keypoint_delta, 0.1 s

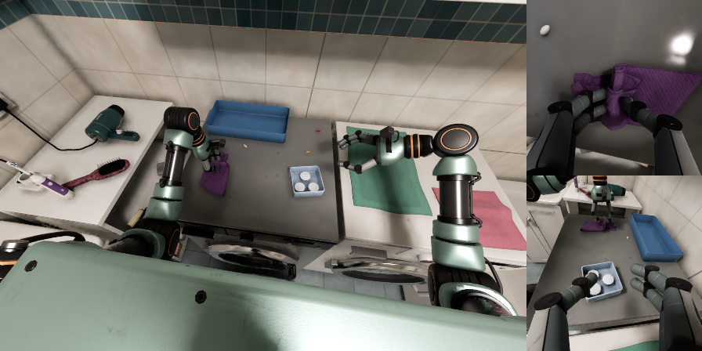R 239 448 363, -79 53 29, 22 -19 96, 46, tips 0 -32 145, 12 30 147, -12 30 147. L -184 591 432, 15 98 10, -3 10 -99, 18, tips 0 18 145, 12 -18 146, -12 -17 146. Base. Head 9 57. Camera 1482, 0 84 54, 100 0 0

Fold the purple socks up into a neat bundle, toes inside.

R500500500499501497501500505t500500499i500501500m500501500 L493474492514502490515489537t500514501i500487501m500487501 B500500500 E499500
